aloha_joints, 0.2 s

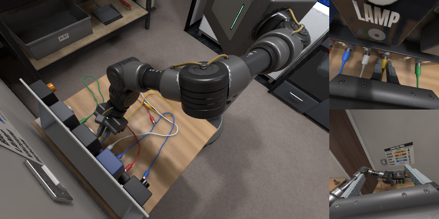R joints 115 40 -51 141 -61 -20 -23, 408 -44 546, 57 82 -7, 81 -58 -8, 110. L joints 98 28 -122 86 -64 -27 3, 674 341 48, 49 34 -80, 56 -83 0, 13. Torso joints 697. Base. Camera 592 605 699, -23 -45 -86, -96 23 14
[1.710, 0.484, -2.133, 1.496, -1.113, -0.479, 0.047, 0.12, 2.006, 0.694, -0.899, 2.465, -1.067, -0.343, -0.403, 1.00, 0.697, 0.000, 0.000, 0.000]

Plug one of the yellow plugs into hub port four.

[1.706, 0.483, -2.137, 1.481, -1.099, -0.490, 0.035, 0.00, 2.001, 0.692, -0.900, 2.462, -1.065, -0.345, -0.409, 1.00, 0.697, 0.000, 0.000, 0.000]
